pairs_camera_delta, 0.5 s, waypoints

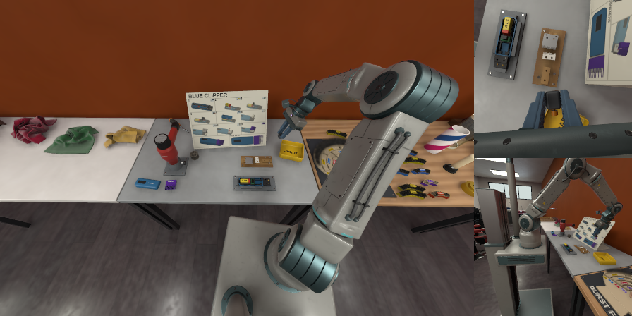R 215 -115 759, -39 62 69, -24 -79 57, 21. Base. Camera 729, 0 -59 -81

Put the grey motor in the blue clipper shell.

position x=+0 y=+0 z=+0 grip=-21 | base forward=-78 left=+0 turn_left=+0.1
